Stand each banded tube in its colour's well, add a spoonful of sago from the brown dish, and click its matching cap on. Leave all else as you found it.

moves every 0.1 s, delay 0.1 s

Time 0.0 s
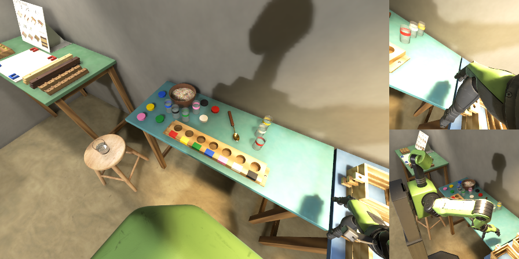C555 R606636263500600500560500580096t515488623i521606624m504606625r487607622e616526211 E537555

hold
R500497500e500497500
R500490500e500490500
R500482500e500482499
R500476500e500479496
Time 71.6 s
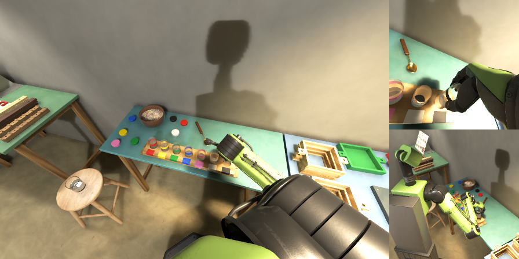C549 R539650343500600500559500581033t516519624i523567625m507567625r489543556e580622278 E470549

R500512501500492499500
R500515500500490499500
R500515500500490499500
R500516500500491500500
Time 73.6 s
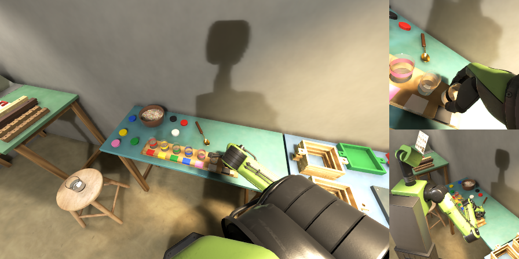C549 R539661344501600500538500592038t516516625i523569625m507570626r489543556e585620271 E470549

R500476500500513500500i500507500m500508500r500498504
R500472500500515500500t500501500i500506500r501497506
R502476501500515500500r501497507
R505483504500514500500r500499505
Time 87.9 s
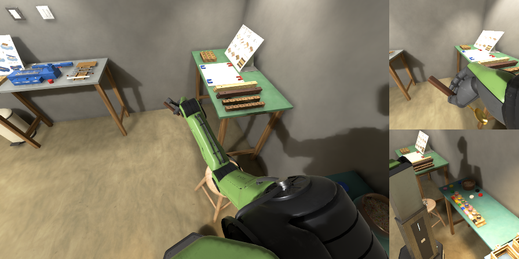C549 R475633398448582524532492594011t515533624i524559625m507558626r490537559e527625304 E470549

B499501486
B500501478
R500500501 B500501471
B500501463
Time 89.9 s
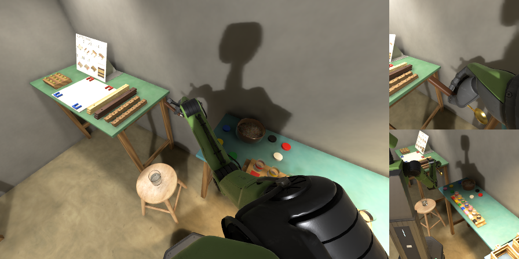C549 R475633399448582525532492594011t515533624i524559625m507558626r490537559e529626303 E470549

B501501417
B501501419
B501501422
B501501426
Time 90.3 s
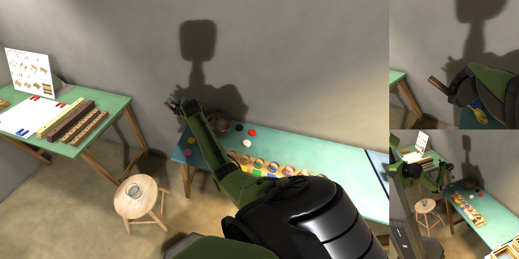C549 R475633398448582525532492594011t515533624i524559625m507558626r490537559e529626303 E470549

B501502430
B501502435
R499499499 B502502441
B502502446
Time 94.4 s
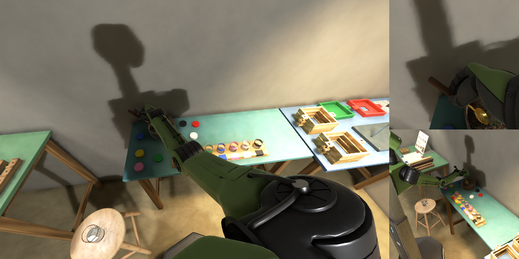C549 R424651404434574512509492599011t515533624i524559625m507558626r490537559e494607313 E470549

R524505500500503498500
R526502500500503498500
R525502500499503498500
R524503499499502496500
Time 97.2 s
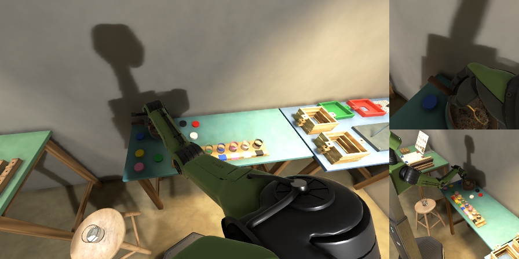C549 R431652392476597496465495594011t515533624i524559625m507558626r490537559e494609311 E470549

R500505482504484489500
R501504484504485490500
R502504486503487492500
R501502492502492495500
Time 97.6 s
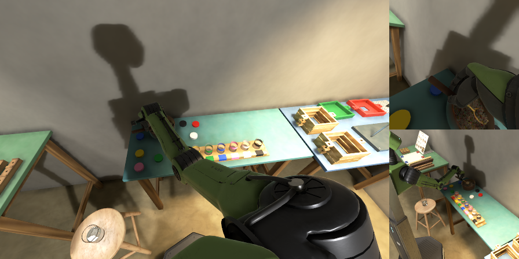C549 R432654385491600498445496583011t515533624i524559625m507558626r490537559e494612307 E470549

R500501496
hold
R500500500500500500500
hold
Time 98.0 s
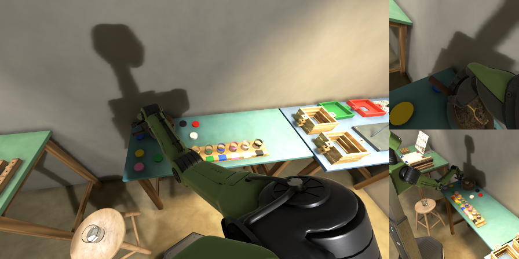C549 R433654384493600499443497582011t515533624i524559625m507558626r490537559e494612307 E470549

hold
hold
R503492495
R507484487
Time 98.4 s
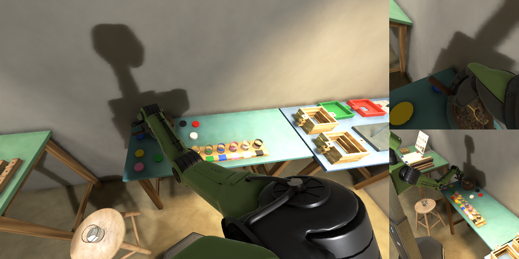C549 R433654384493600499443497582011t515533624i524559625m507558626r490537559e494612307 E470549

R513482476500499501500
R519485467
R522490462499499501500
R522494460
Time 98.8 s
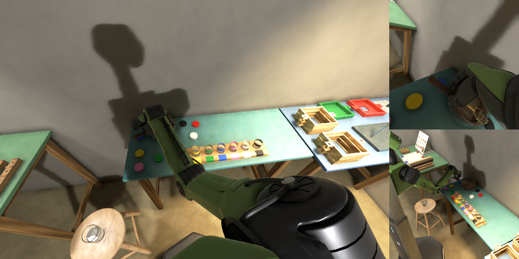C549 R439647374491600499442496581011t515533624i524559625m507558626r490537559e497620299 E470549

R521497461498499500500
R520498463498500501500
R518495471495505502500
R516493477491510504500
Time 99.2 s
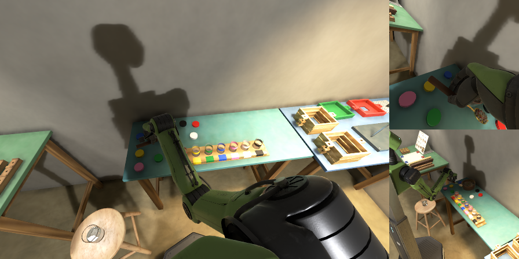C549 R449645357489599496443497582011t515533624i524559625m507558626r490537559e503630284 E470549

R516492480491512505500
R517493478494512506500
R516496479496509505500
R512500483497506503500
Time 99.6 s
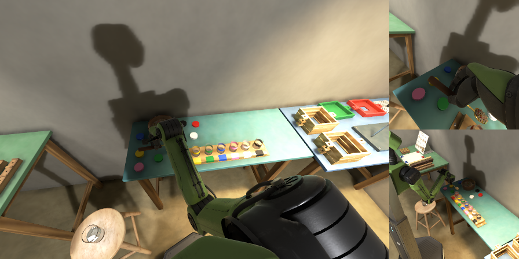C549 R455642348480597489457501590011t515533624i524559625m507558626r490537559e506632279 E470549

R507502491498503501500
hold
R500500500
hold
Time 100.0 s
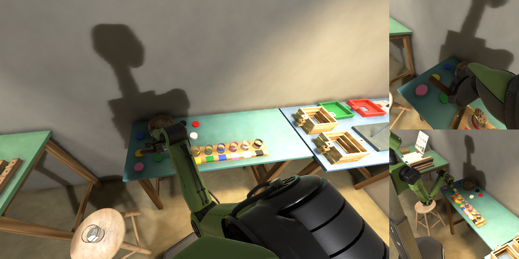C549 R457643345478597488460502592011t515533624i524559625m507558626r490537559e509634275 E470549

hold
hold
R501499505501506504500
R502498510501511508500
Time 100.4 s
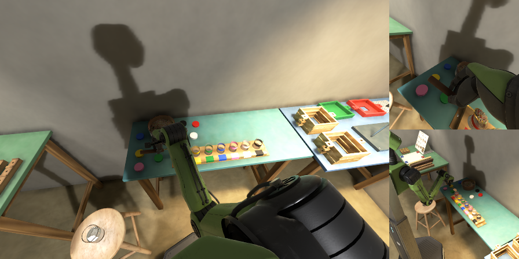C549 R457642346476596489463501593011t515533624i524559625m507558626r490537559e509634275 E470549

R503497512502513510500
R504496512502513510500
R505495512501513510500
R506494512500513510500
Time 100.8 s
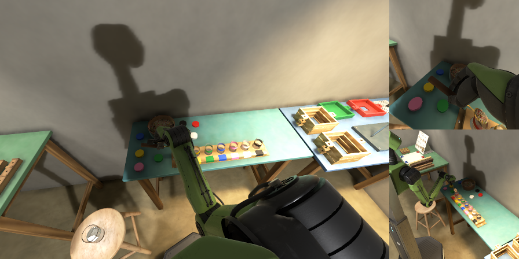C549 R458641351463593496479496598011t515533624i524559625m507558626r490537559e512635274 E470549

R507494511500513510500
R508494510500513511500
R509494509501512511500
R510493508501512511500
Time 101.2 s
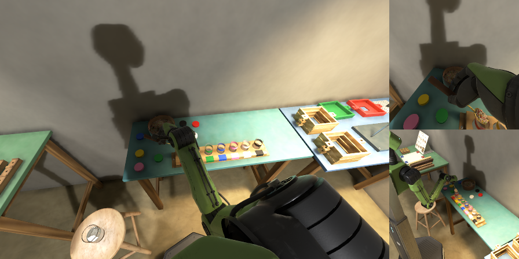C549 R460638356447585506501494600011t515533624i524559625m507558626r490537559e519637274 E470549

R511493507501511512500
R512493506502511513500
R512494504503510513500
R513493503503509513500
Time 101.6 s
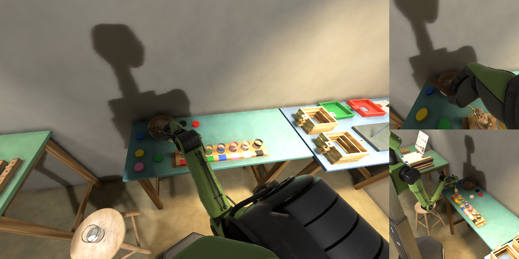C549 R464635359436575516516493598011t515533624i524559625m507558626r490537559e524638272 E470549

R513493501503508513500
R513493500504507513500
R513494499504506513500
R513494498505505514500
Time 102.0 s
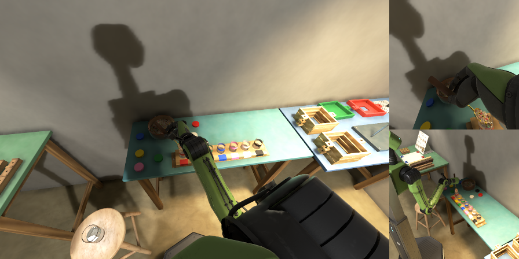C549 R469631360425561527528493596011t515533624i524559625m507558626r490537559e533639268 E470549

R514495497505504514500
R515496496505503514500
R518495494507501517500
R521496492508499521500
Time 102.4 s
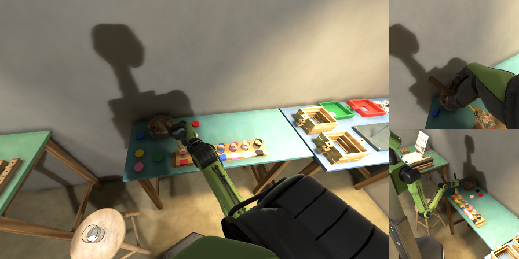C549 R475629358416542535535492593011t515533624i524559625m507558626r490537559e544638262 E470549

R523497492508495523500
R523499493508491523500
R522501495507488524500
R522504497505487524500
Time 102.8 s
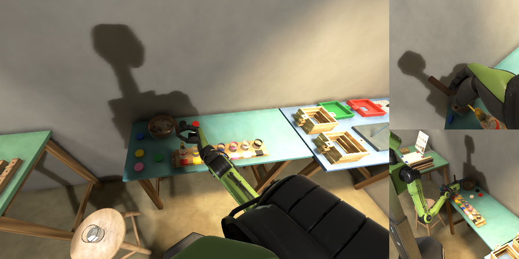C549 R484626355405508529529492595011t515533624i524559625m507558626r490537559e564633259 E470549

R522505498504487523500
R520506499503489521500
R512504500502494513500
R504501500501498505500
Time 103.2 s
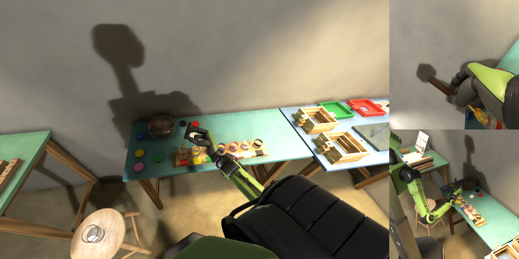C549 R493628354404477513514495599011t515533624i524559625m507558626r490537559e573629263 E470549

hold
hold
hold
hold
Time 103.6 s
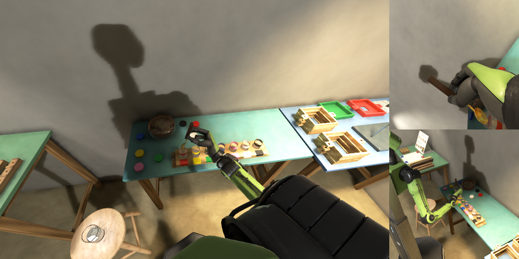C549 R493628354404475512514494599011t515533624i524559625m507558626r490537559e573629264 E470549

hold
R499499500
hold
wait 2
R498491502500499500500
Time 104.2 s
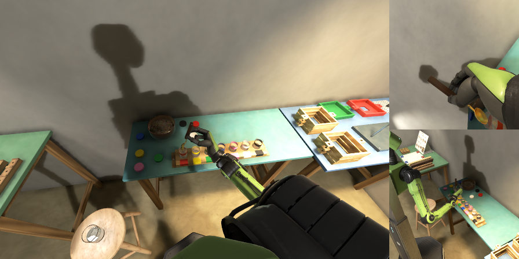C549 R493627354404475512514494599011t515533624i524559625m507558626r490537559e572629264 E470549

R496484504500499499500
R488484509500504496500
R479490515499510493500
R468493523498515489500
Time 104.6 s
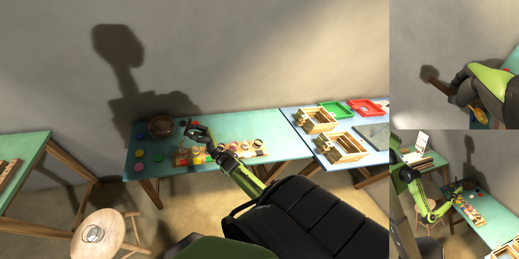C549 R489622357403479515517494598011t515533624i524559625m507558626r490537559e569631265 E470549

R459494530497517486500
R454495536495515484500
R452496540494511483500
R453498542493507483500
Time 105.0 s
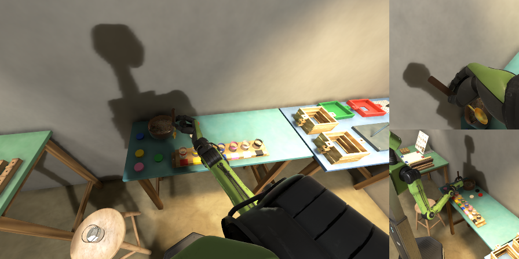C549 R475621369406496535535493593011t515533624i524559625m507558626r490537559e550637268 E470549

R454499543493503483500
R455500544493500483500
R455501544493498483500
R456502544493497484500
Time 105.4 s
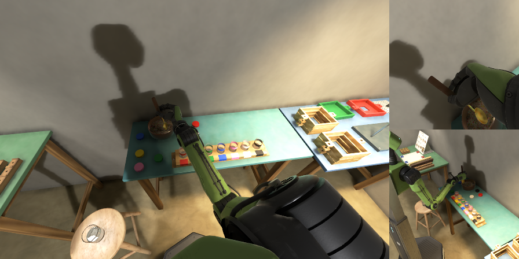C549 R453621389411525539538493592011t515533624i524559625m507558626r490537559e519632289 E470549

R456503543494496484500
R458507541495495484500
R461510539495494485500
R470516531496495488500
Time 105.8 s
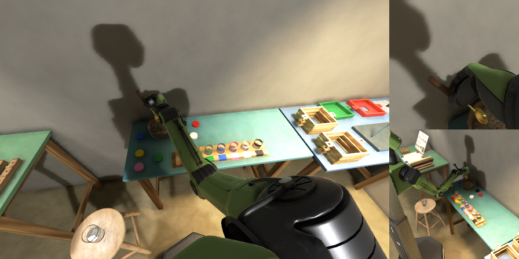C549 R436624404416545531531493595011t515533624i524559625m507558626r490537559e506621303 E470549

R480521522497497492500
R492526512498499496500
R499524505
R503518501
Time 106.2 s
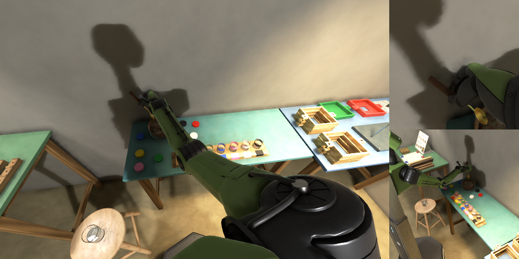C549 R426632413421556524525493597011t515533624i524559625m507558626r490537559e497607315 E470549

R502508501
R502503501
R501501501500500499500
hold
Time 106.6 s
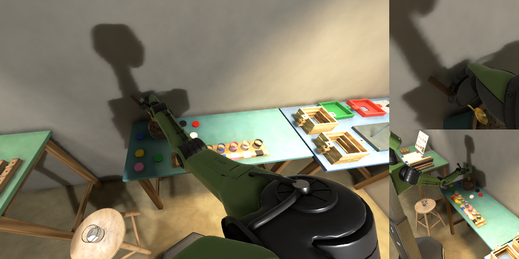C549 R426637413421557524525494597011t515533624i524559625m507558626r490537559e497606315 E470549

hold
hold
hold
R501509499
R502520499500500499500
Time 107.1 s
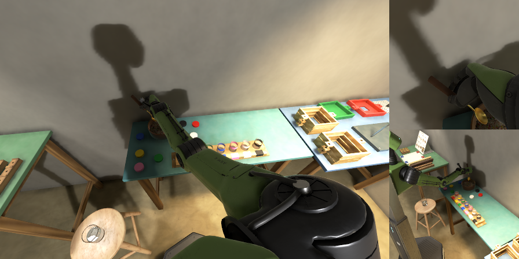C549 R426637413422557524525493597011t515533624i524559625m507558626r490537559e497606316 E470549

R502526499499499496500
R503525500498498494500
R507521499497497490500
R512517497497496486500
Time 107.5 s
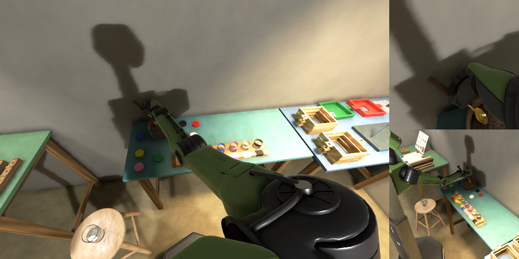C549 R428648413425563522523494597011t515533624i524559625m507558626r490537559e496602318 E470549

R517512496497496486500
R521509496497497488500
R523506497498499491500
R522504497499500494500
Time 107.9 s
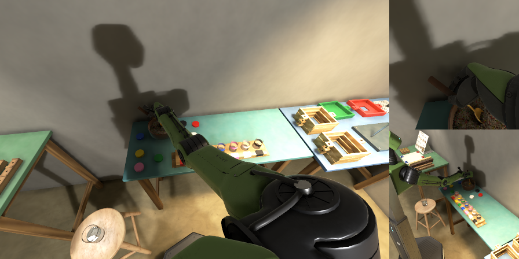C549 R434653412436575516517494598011t515533624i524559625m507558626r490537559e499605318 E470549

R513506496499497492500
R502509494499493489500
R493510492498489487500
R490510491498488486500
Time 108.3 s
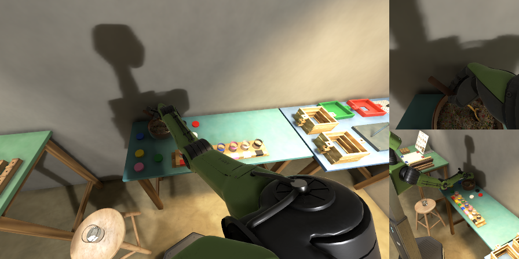C549 R440656410445583512511494599011t515533624i524559625m507558626r490537559e501608316 E470549

R490504492499490489500
R492498493500493494500
R494492497500498499500
R497488500500502503500
